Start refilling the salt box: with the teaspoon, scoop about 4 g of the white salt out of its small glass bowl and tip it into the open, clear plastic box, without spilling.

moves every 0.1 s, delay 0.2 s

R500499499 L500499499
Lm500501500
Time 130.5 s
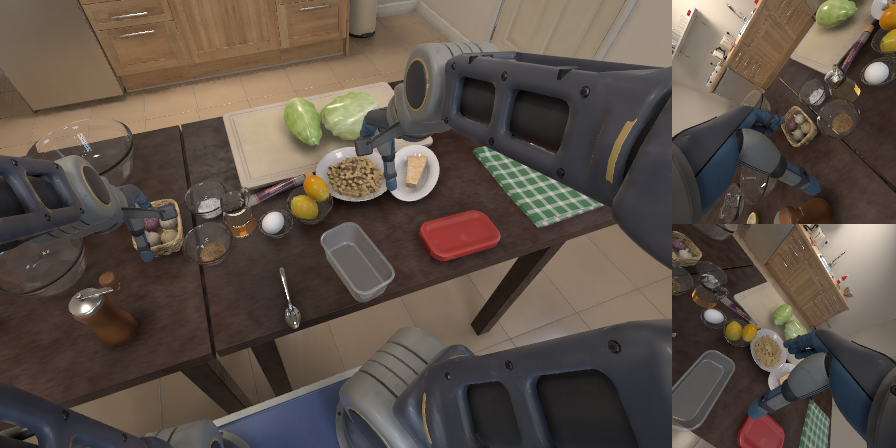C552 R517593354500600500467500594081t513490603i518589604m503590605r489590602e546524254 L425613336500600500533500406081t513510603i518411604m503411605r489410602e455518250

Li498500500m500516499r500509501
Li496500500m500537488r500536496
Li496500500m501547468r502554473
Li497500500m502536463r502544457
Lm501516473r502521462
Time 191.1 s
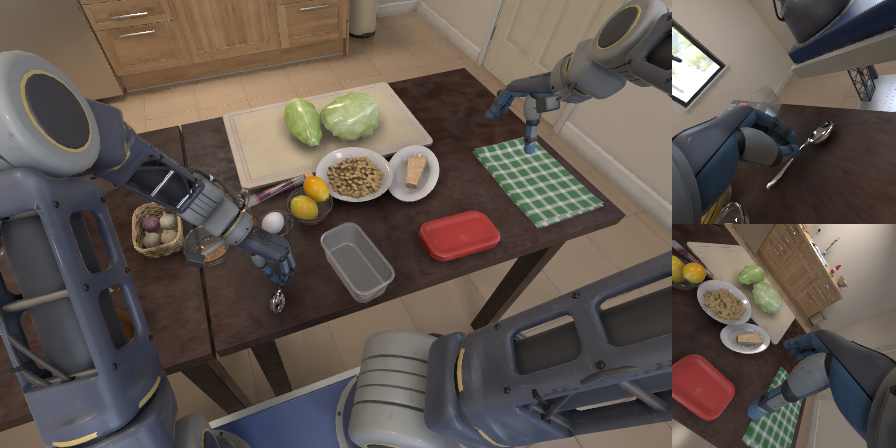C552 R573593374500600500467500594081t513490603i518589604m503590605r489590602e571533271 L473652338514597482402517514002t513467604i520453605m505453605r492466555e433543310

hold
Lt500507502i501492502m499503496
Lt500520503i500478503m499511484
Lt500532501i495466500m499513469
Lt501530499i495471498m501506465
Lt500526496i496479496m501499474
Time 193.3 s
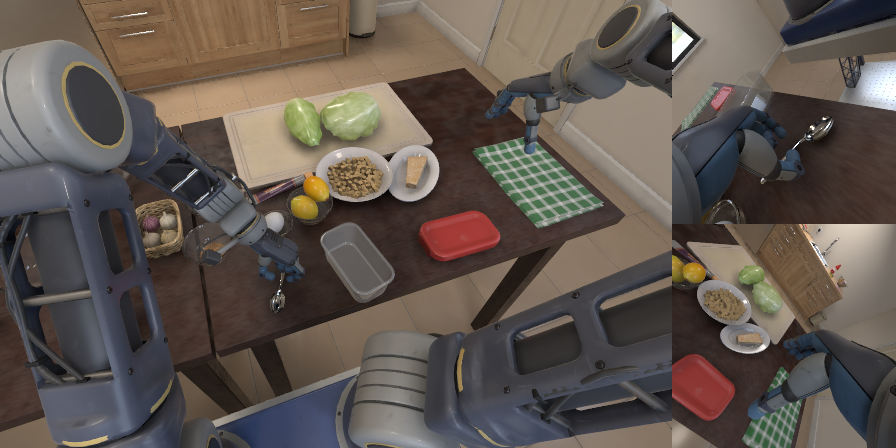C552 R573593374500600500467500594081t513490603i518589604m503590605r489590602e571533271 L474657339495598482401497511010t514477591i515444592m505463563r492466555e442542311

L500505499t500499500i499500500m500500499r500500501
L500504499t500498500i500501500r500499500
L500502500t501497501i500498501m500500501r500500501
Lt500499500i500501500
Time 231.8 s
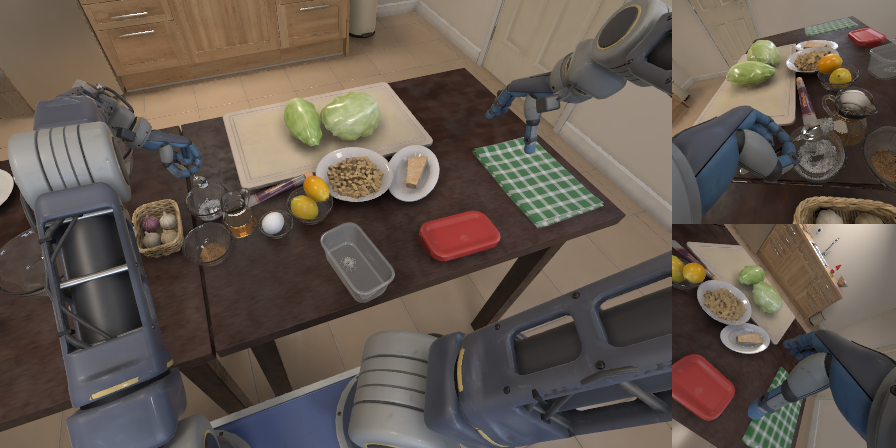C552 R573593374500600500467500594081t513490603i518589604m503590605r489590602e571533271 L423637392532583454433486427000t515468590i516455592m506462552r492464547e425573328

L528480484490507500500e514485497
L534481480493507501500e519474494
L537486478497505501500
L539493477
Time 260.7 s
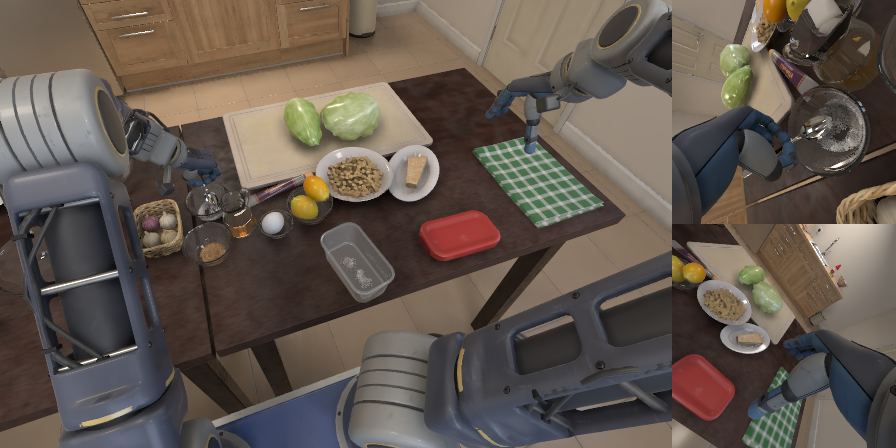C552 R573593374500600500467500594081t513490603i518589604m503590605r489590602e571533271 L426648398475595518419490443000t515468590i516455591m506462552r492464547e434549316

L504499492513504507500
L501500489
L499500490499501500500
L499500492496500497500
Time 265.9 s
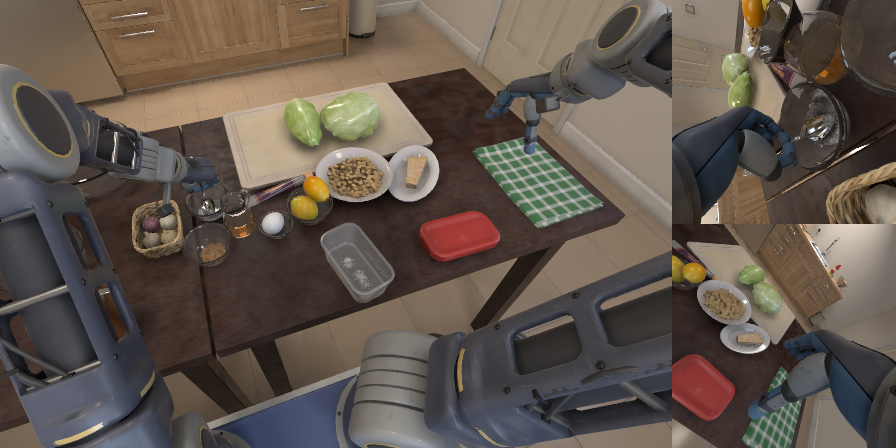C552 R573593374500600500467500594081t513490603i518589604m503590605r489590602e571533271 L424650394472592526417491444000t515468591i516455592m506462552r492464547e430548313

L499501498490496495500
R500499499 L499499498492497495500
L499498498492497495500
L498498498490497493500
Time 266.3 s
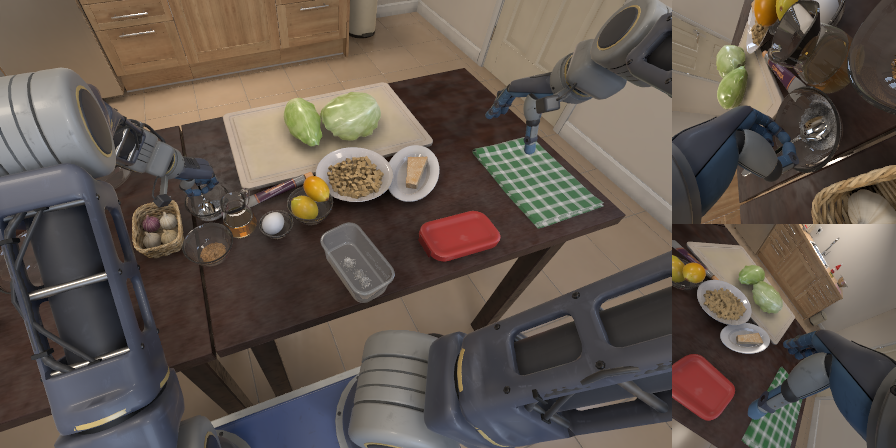C552 R573593374500600500467500594081t513490603i518589604m503590605r489590602e571533271 L424651392479597509420488441000t515468591i516455592m506462552r492464547e434551317

L499498499488496492500
L498499498487495491500
L498499498487495491500
L499497498489496492500
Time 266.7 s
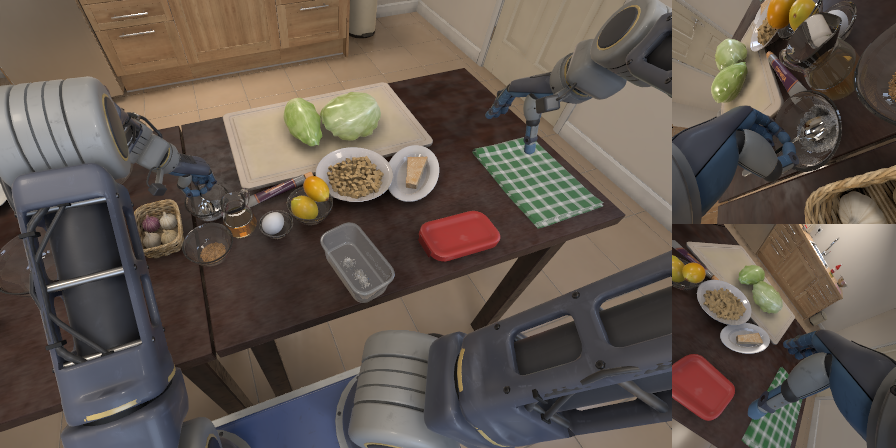C552 R573593374500600500467500594081t513490603i518589604m503590605r489590602e571533271 L424651391490599492422487439000t515468591i516455592m506462552r492464547e435556322

L500494499491497493500
L499491501491496492500
L498490503490496492500
L496488504490496492500
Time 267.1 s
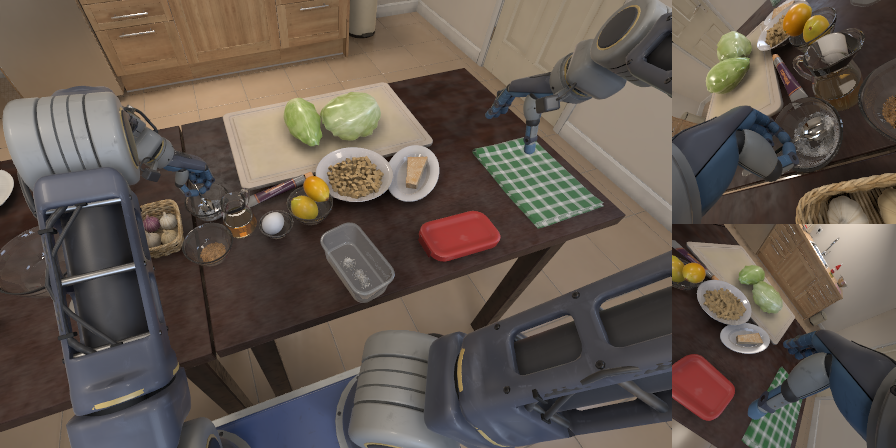C552 R573593374500600500467500594081t513490603i518589604m503590605r489590602e571533271 L424649390502597476424486437000t515468591i516455592m506462552r492464547e433562325

L495486505490496491500
L495485504491496491500
L497486503492497492500
L498487502494497494500
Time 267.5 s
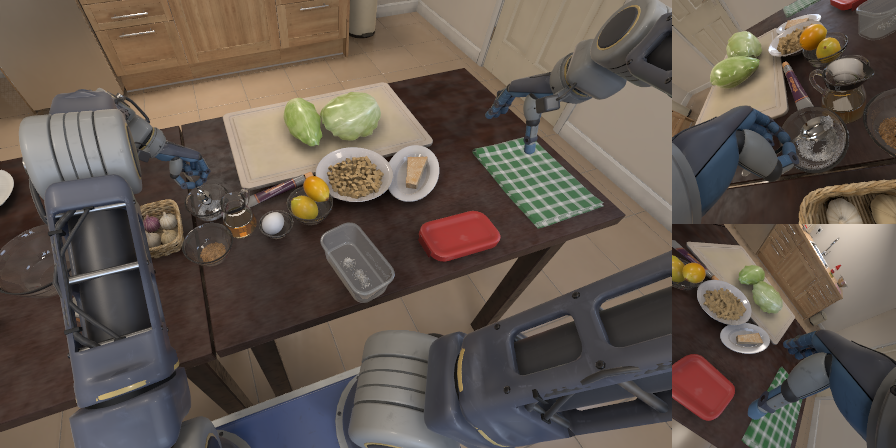C552 R573593374500600500467500594081t513490603i518589604m503590605r489590602e571533271 L422644392516591462426486434000t515468591i516455592m506462552r492464547e428570328

L498490500496498496500
L499493499498499498500
hold
hold
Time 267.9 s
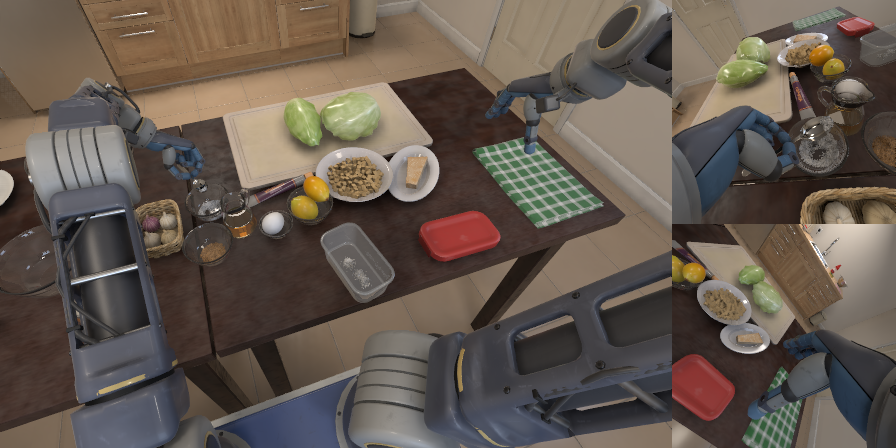C552 R573593374500600500467500594081t513490603i518589604m503590605r489590602e571533271 L422639393525586456428486433000t515468591i516455592m506462552r492464547e426574329

hold
hold
hold
L502497498498501499500
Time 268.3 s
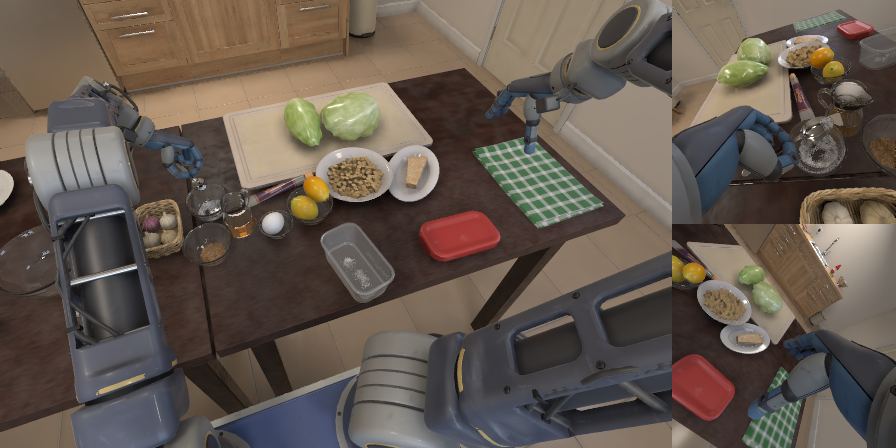C552 R573593374500600500467500594081t513490603i518589604m503590605r489590602e571533271 L422639393525586455428486432000t515468591i516455592m506462552r492464547e426574329

L504494497495501499500
L508489495493501499500
L513485492493501499500
L521481488493503499500
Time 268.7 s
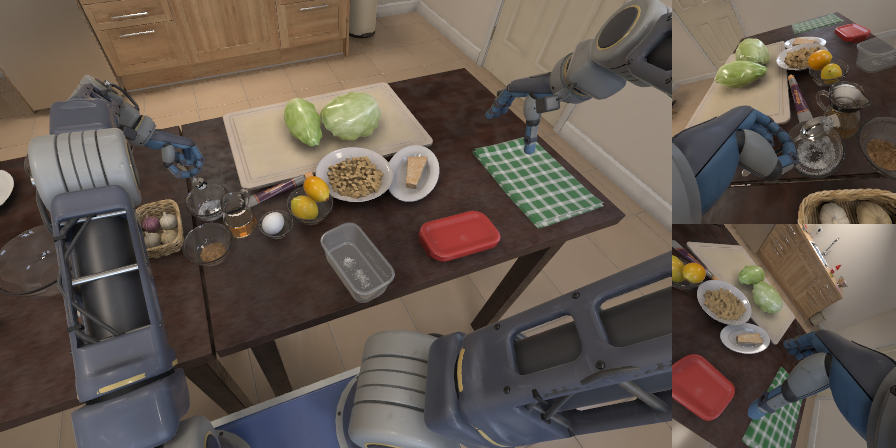C552 R573593374500600500467500594081t513490603i518589604m503590605r489590602e571533271 L423638392525583451427483434000t515468591i516455592m506462552r492464547e426576330

L528480483493504499500
L534483481495503499500e519470490
L538488479497502500500
L541494478
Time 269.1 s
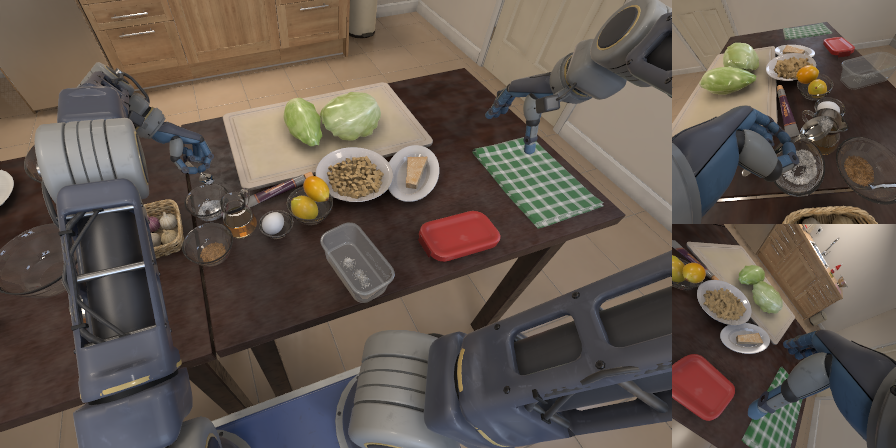C552 R573593374500600500467500594081t513490603i518589604m503590605r489590602e571533271 L433630386524578442424478439000t515468591i516455592m506462552r492464547e433566328

L541498478
L541499479501500501500
L541499479
L542499478501500500500
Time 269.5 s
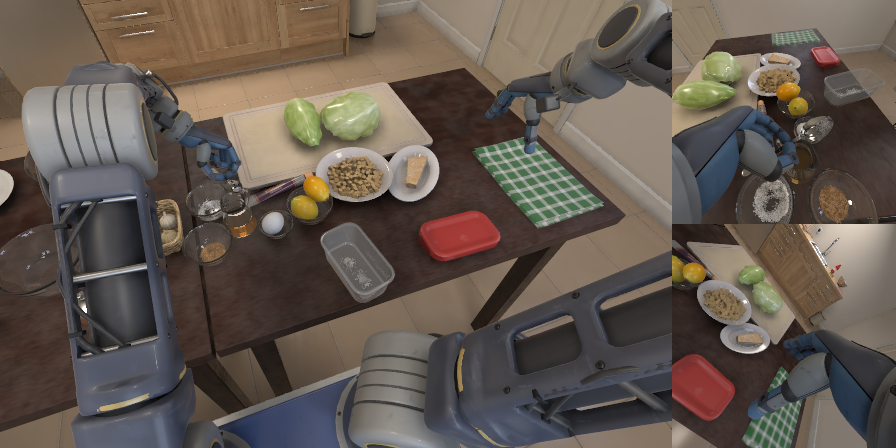C552 R573593374500600500467500594081t513490603i518589604m503590605r489590602e571533271 L450628377523577440423477440000t515468591i516455592m506462552r492464547e444552321

L542500479501500500500
L542501481502502501500
L543504483503503502500
L543508486504505503500
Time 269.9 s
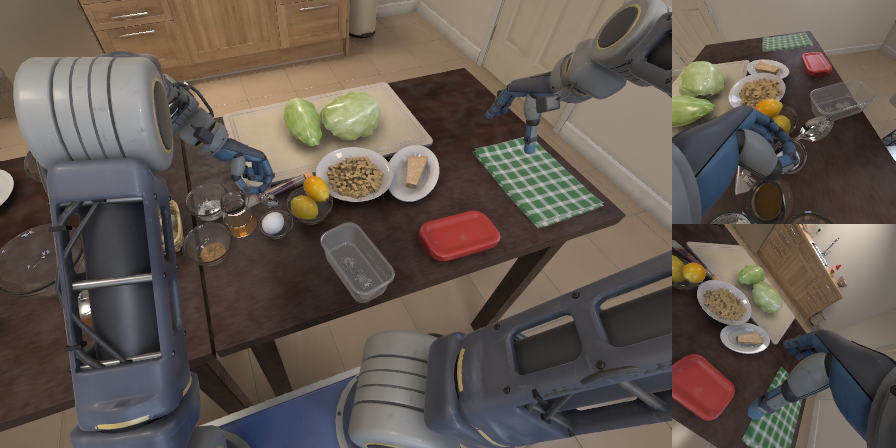C552 R573593374500600500467500594081t513490603i518589604m503590605r489590602e571533271 L468628368522578441423477440000t515468591i516455592m506462552r492464547e453544315

L543511488504507503500e517495495
L544512489505508503500
L544512490505507503500
L544512490506507504500
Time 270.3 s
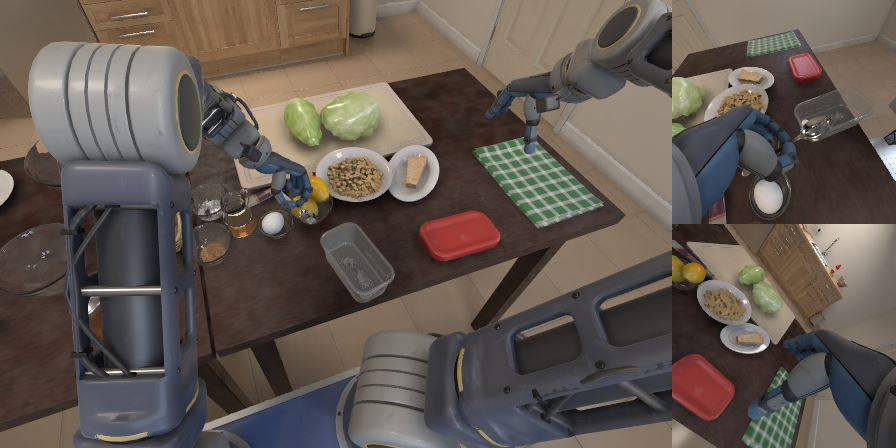C552 R573593374500600500467500594081t513490603i518589604m503590605r489590602e571533271 L486633363514582444419477446000t515468591i516455592m506462552r492464547e461541312

L540511490508507505500
L530507490511506506500
L518504492514504507500
L509502494516502508500
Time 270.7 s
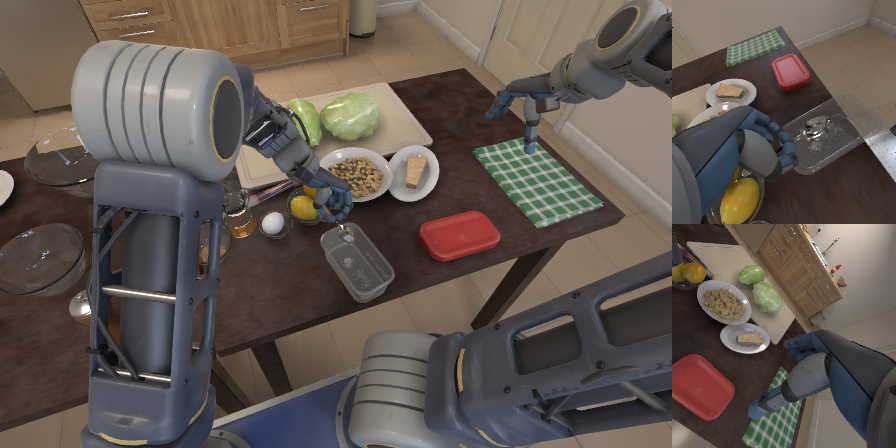C552 R573593374500600500467500594081t513490603i518589604m503590605r489590602e571533271 L504638359503588452415477452000t515468591i516455592m506462552r492464547e470540309

L505501495517501508500
L503500495517501508500
L502500495517501508500
L502500495517502509500
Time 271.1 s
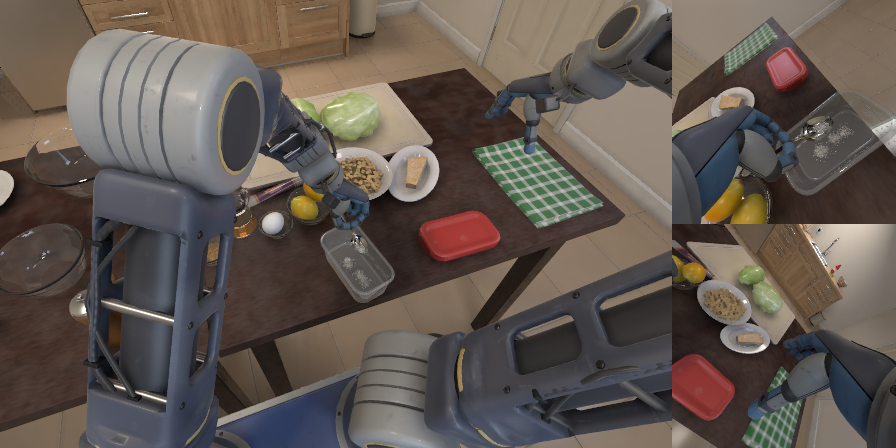C552 R573593374500600500467500594081t513490603i518589604m503590605r489590602e571533271 L508640357491596474416479449000t515468591i516455592m506462552r492464547e474534300

L502501495517502509500
L503501495517502508500
L502501496517502507500
L501500496516502507500
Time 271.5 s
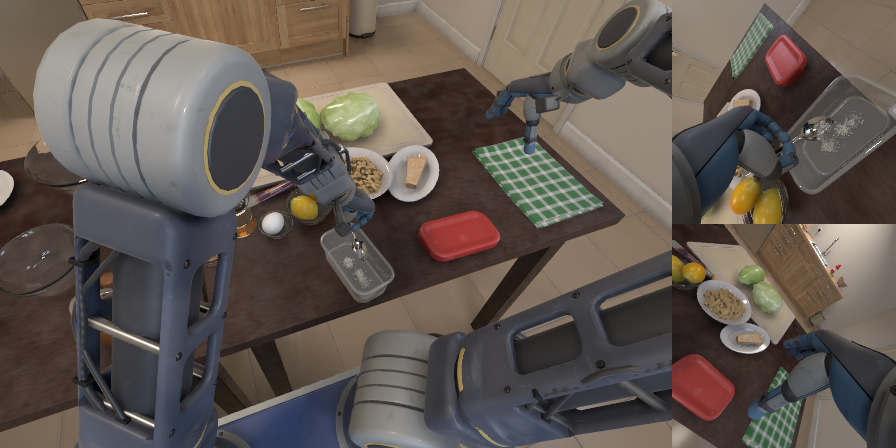C552 R573593374500600500467500594081t513490603i518589604m503590605r489590602e571533271 L508641357478598499418481446000t515468591i516455592m506462552r492464547e475530293

L500499497515502507500
L501499499514502506500e499499497
L500499500514501506500
L501498500514501506500
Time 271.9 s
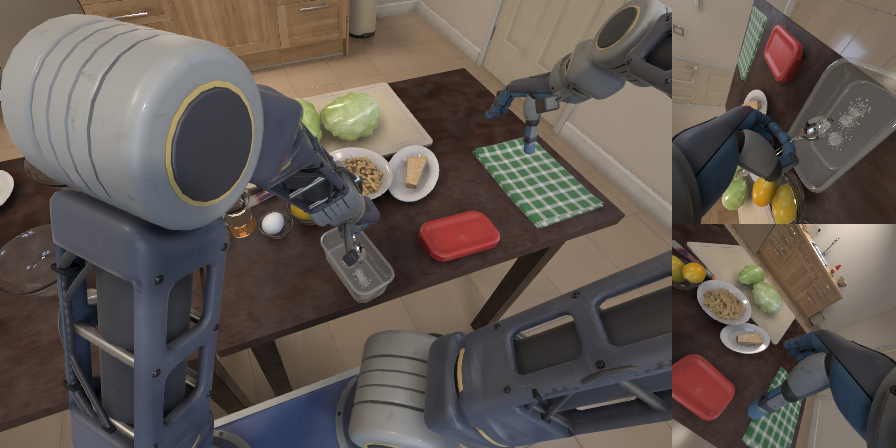C552 R573593374500600500467500594081t513490603i518589604m503590605r489590602e571534271 L508641356469592522418486445000t515468591i516455592m506462552r492464547e474529291

L500498500514501506500
L500499500513501505500
L500498499512501505500
L500498500510501504500
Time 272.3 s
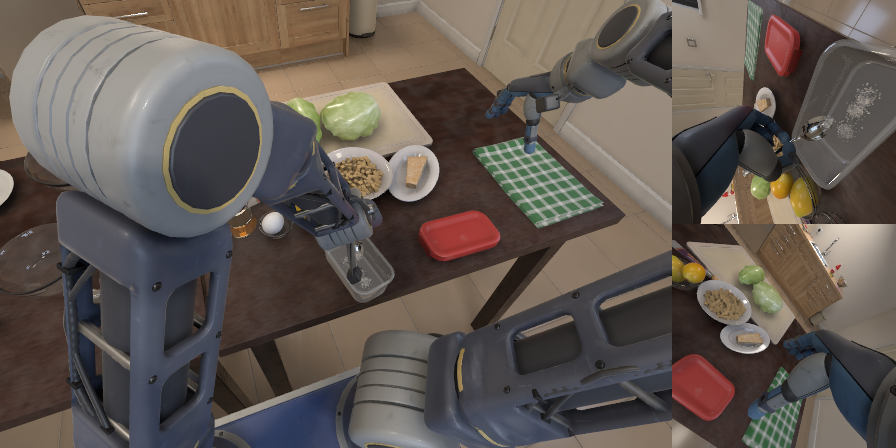C552 R573593374500600500467500594081t513490603i518589604m503590605r489590602e571533271 L508640358462583541418490444000t515468591i516455592m506462552r492464547e476529291

L499499500508501503500
L499499500505500502500
hold
hold
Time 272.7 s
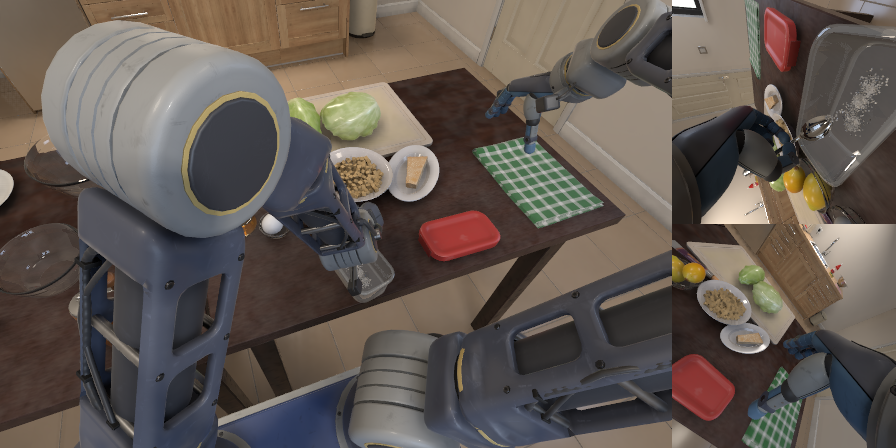C552 R573593374500600500467500594081t513490603i518589604m503590605r489590602e571533271 L508639358458574553417493444000t515468591i516455592m506462552r492464547e478530292

Lt500494496i500503499
hold
hold
hold
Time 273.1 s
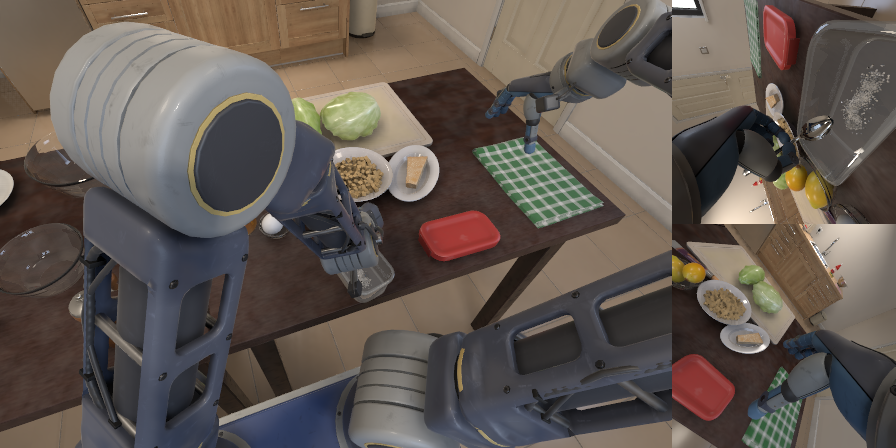C552 R573593374500600500467500594081t513490603i518589604m503590605r489590602e571533271 L508639358458574553418493444000t515468590i516455592m506462552r492464547e479530292

hold
L499494499497500498500
L498488500493500496500
L496482502490500494500
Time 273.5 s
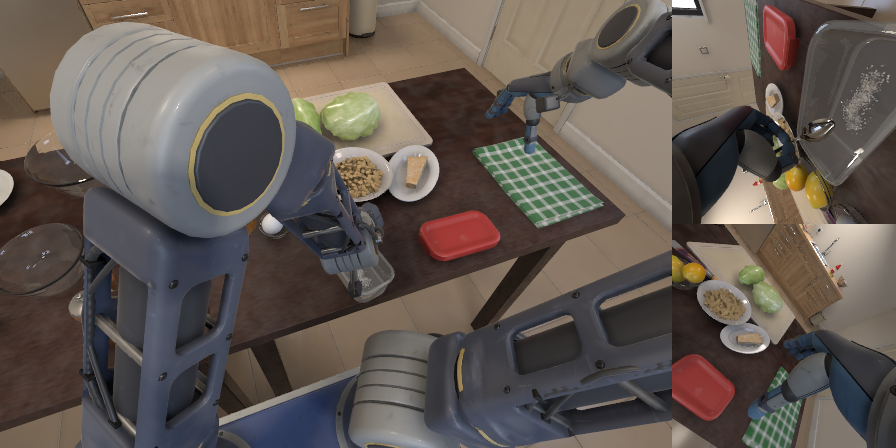C552 R573593374500600500467500594081t513490603i518589604m503590605r489590602e571533271 L508639358458574552418493444000t514468590i516455592m506462552r492464547e478530291

L493478503487499492500
L488477505485499491500
L484477508485500491500
L478479511485500491500
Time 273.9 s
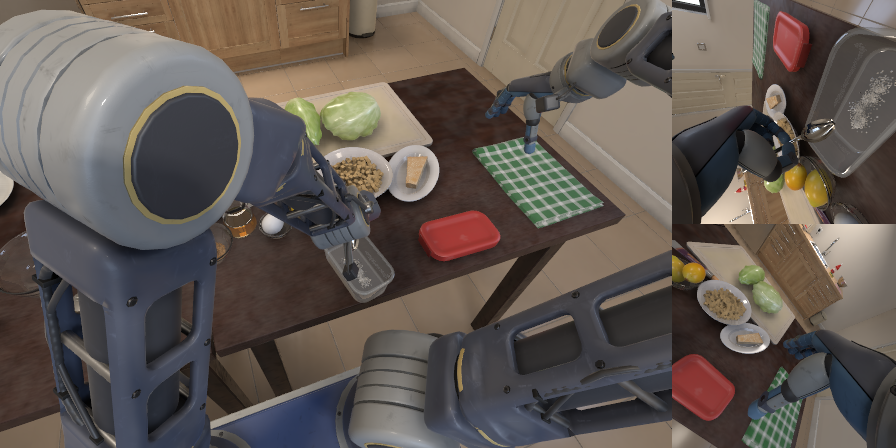C552 R573593374500600500467500594081t513490603i518589604m503590605r489590602e571533271 L506632359466586539417492444000t514468590i516455592m506462552r492464547e470525285

L472481513484499491500
L467483514484499491500
L464485515485500491500
L459487517488500492500
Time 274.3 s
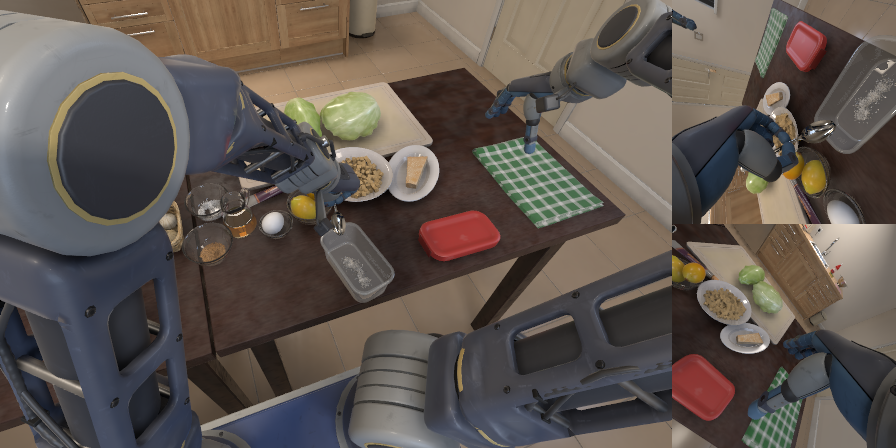C552 R573593374500600500467500594081t513490603i518589604m503590605r489590602e571533271 L496624364477596517417490446000t514468590i516455592m506462552r492464547e464525285

L455488519491500494500
L454491519497500498500
L453495519504500502500t501495497i501504497
L453498518508501504500
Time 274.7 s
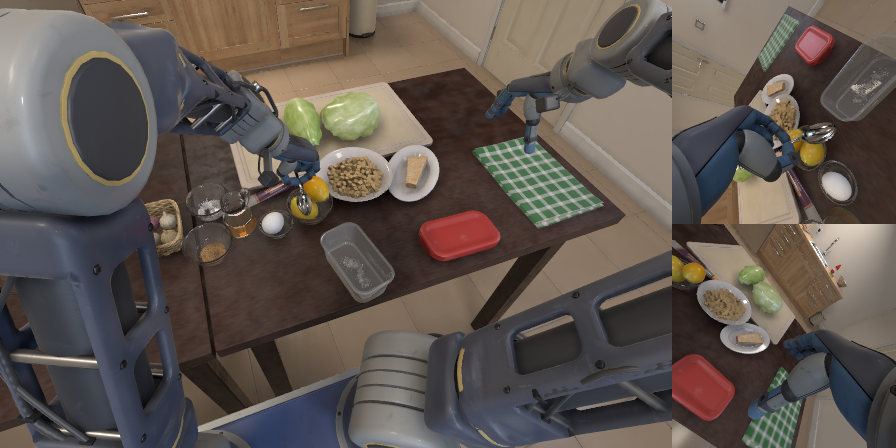C552 R573593374500600500467500594081t513490603i518589604m503590605r489590602e571533271 L478619372487599502416490447000t514468590i516454592m506462552r492464547e458527291

L453499518510501505500
L454499519511500505500
L454499518511500505500
L454502518510501505500
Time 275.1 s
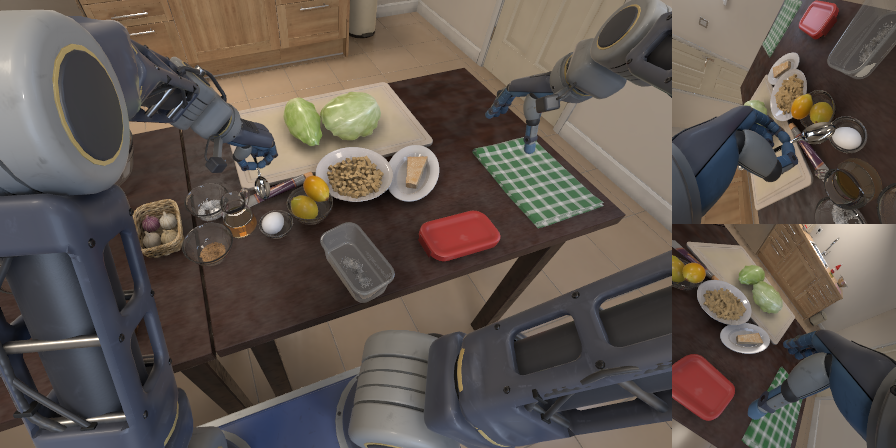C552 R573593374500600500467500594081t513490603i518589604m503590605r489590602e571533271 L458618381482597514416492447000t514468590i516454592m506462552r492464547e451529294

L454506518510501506500
L457515517510501505500e473511512
L460522516510500505500e469514513
L464525513508500504500
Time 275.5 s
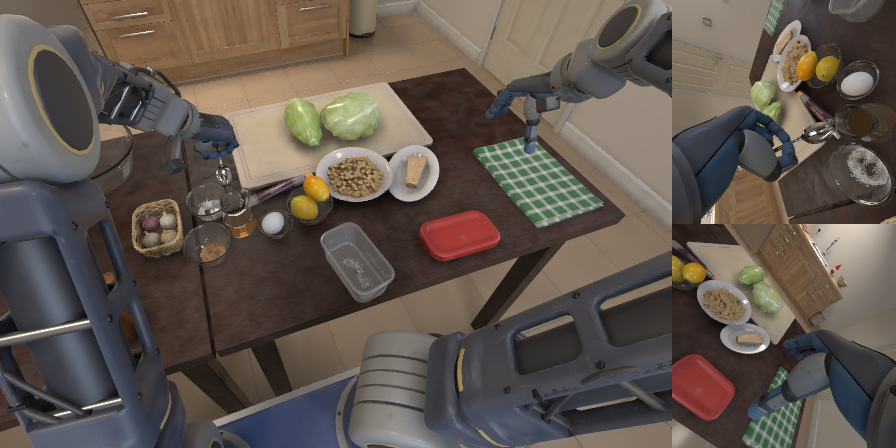C552 R573593374500600500467500594081t513490603i518589604m503590605r489590602e571533271 L438620389475593528416493447000t514468590i516454592m506462552r492464547e442533299

L471524511507501504500
L478518508506501503500
L485512505504500502500
L493505502
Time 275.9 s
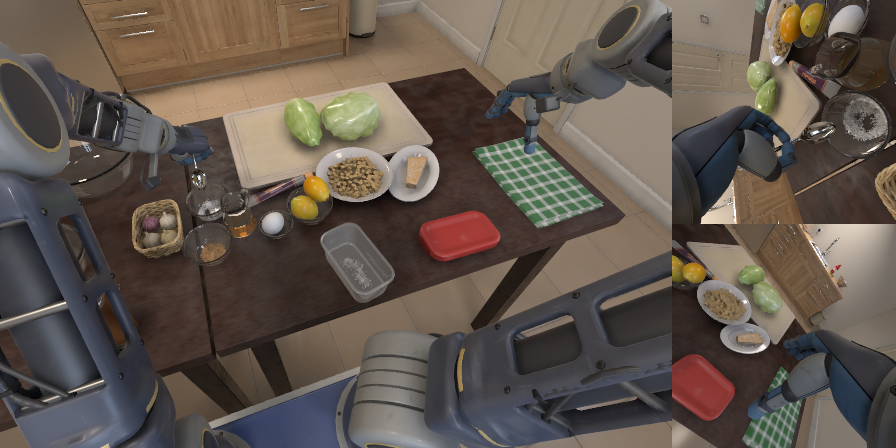C552 R573593374500600500467500594081t513490603i518589604m503590605r489590602e571533271 L424631396470587539416494447000t514468590i516454592m506462552r492464547e431539304

L499501500
Lt501496498i501505497
hold
hold
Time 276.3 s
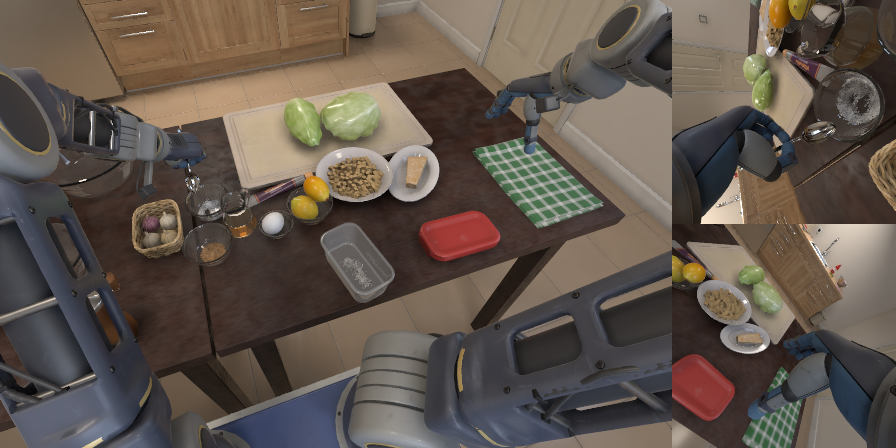C552 R573593374500600500467500594081t513490603i518589604m503590605r489590602e571533271 L421633397469586541416495446000t514468590i516454592m506462552r492464547e429541304

L506502501501502495500
L512505502503503491500
L514506503503504489500
L513507502503504490500
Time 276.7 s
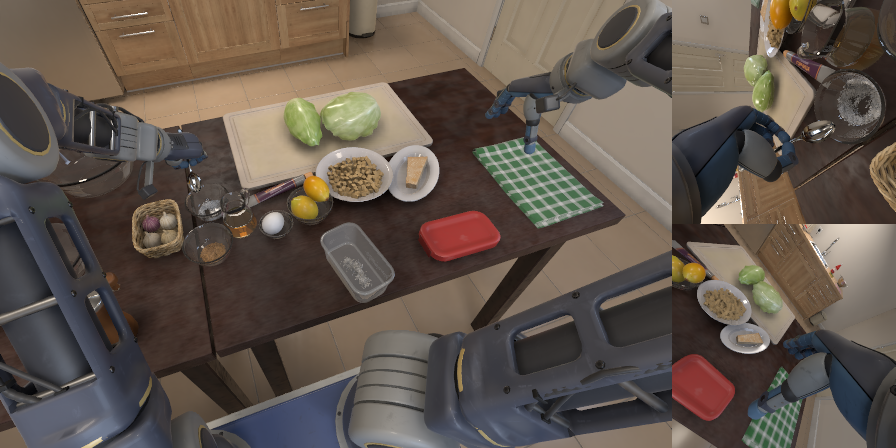C552 R573593374500600500467500594081t513490603i518589604m503590605r489590602e571533271 L423634398474587542415499448000t514468590i516454592m506462552r492464547e426542305

L509512500504503495500
L505517498505502500500
L503518498505502502500
L501517498505502502500
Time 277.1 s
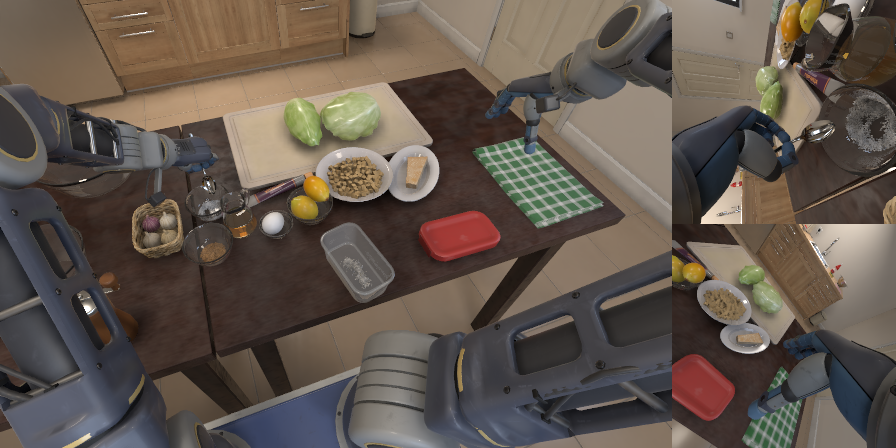C552 R573593374500600500467500594081t513490603i518589604m503590605r489590602e571533271 L428639399485587548413511452000t514468590i516454592m506462552r492464547e420547306

L499513498
L498509498
L498506499496498498500
L498504500492497496500
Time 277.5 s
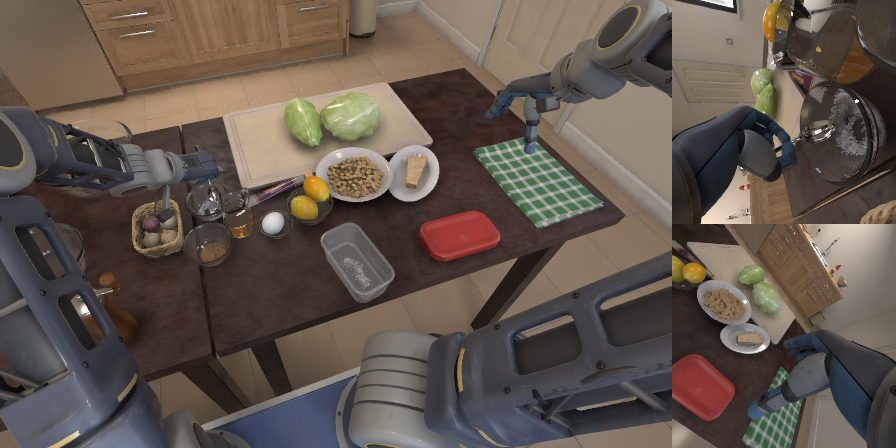C552 R573593374500600500467500594081t513490603i518589604m503590605r489590602e571533271 L428646398484584553412511455000t514468590i516454592m506462552r492464547e416550308

L499502499490497496500
L499502497491497496500
L499502495493498496500
L499502494493498496500
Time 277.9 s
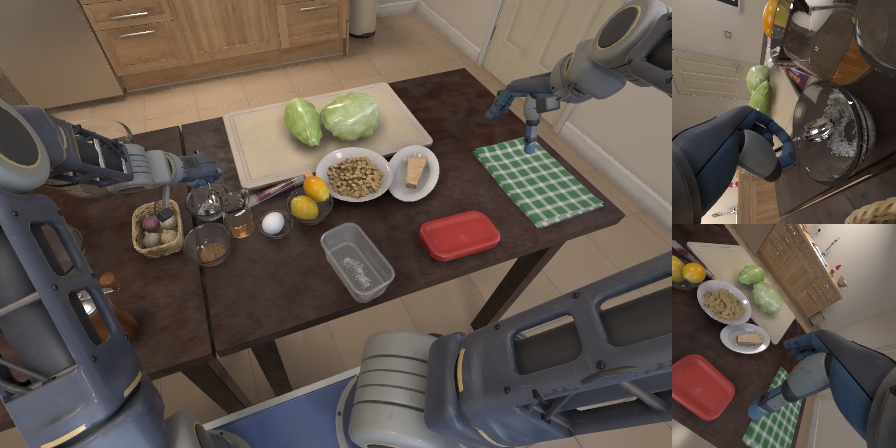C552 R573593374500600500467500594081t513490603i518589604m503590605r489590602e571533271 L427648398486590542414510450000t514468590i516455592m506462552r492464547e420551311

L500501493493498497500
L500501492494498497500
L499502493493497496500
L498502494491496495500
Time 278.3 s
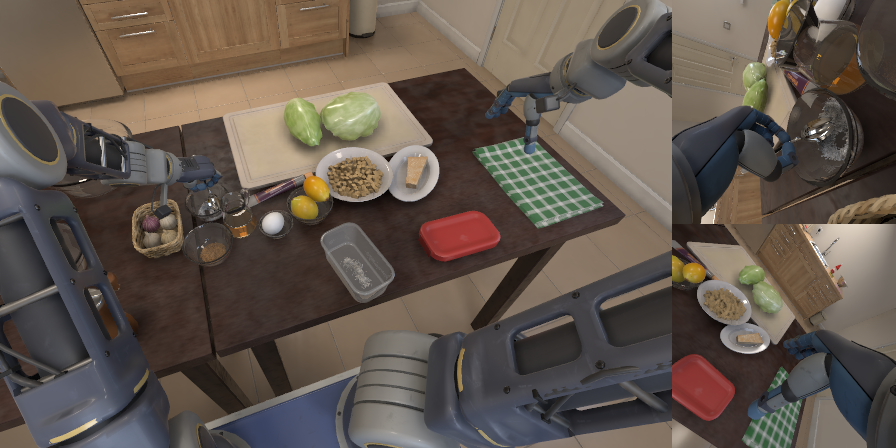C552 R573593374500600500467500594081t513490603i518589604m503590605r489590602e571533271 L427649395490594532416510447000t514468590i516455592m506462552r492464547e422551312

L499501497490497494500
L499501498490497494500
L499500499490496494500
L498499499490496493500
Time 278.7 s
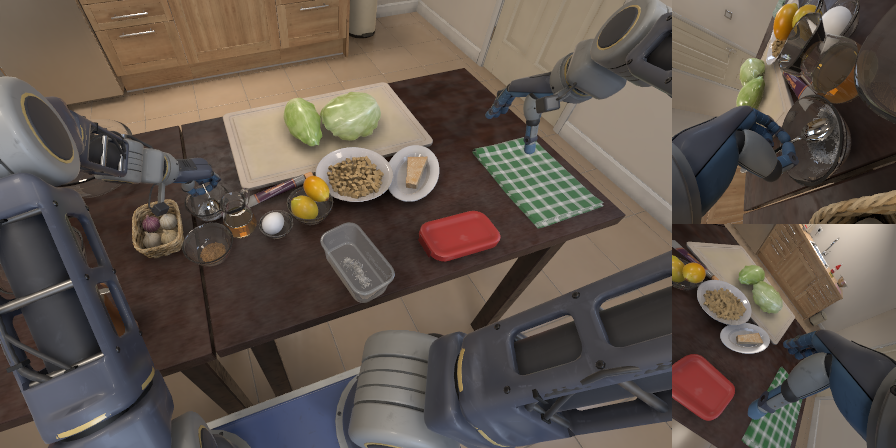C552 R573593374500600500467500594081t513490603i518589604m503590605r489590602e571533271 L427651393497598519420508441000t514468590i516455592m506462552r492464547e425552315

L498499499489496492500
L497498500489496493500
L495496502497499498500
L491493505507502504500
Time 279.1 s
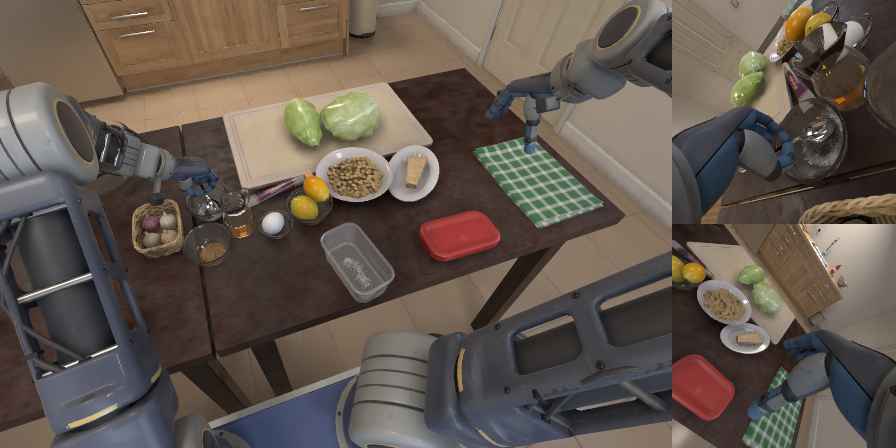C552 R573593374500600500467500594081t513490603i518589604m503590605r489590602e571533271 L426651392506600503424507435000t514468590i516455592m506462552r492464547e426556319

L488493504513504509500e491492489
L489494503515506510500
L493496502516506510500
L499498501516506509500
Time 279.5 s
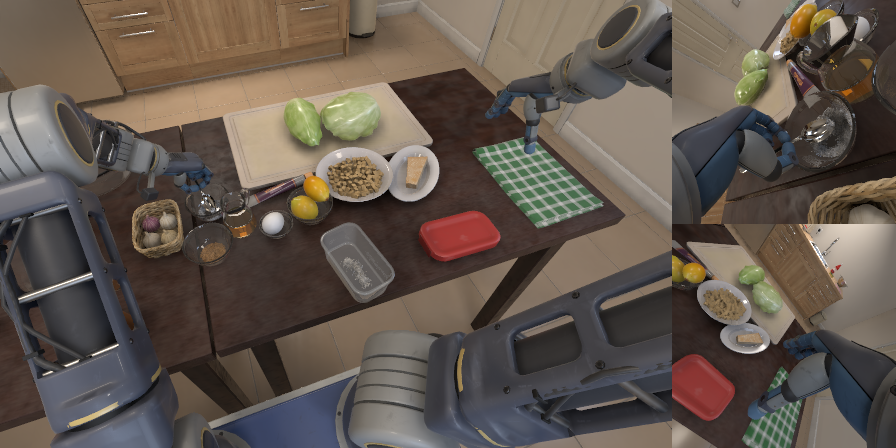C552 R573593374500600500467500594081t513490603i518589604m503590605r489590602e571533271 L422649395500599513421508439000t514468590i516455592m506462552r492464547e423554315

L503500498515505508500
L504501496513504507500
L505500494
L505500493501500500500
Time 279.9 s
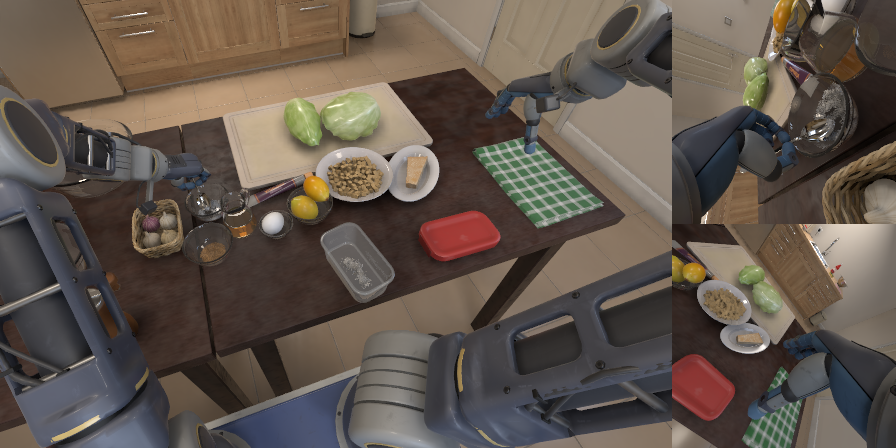C552 R573593374500600500467500594081t513490603i518589604m503590605r489590602e571533271 L421648396489593535416510447000t514468590i516455592m506462552r492464547e418551310

L506501494496499497500
L505502495493498496500
L505502496491497495500
L504502496490497495500
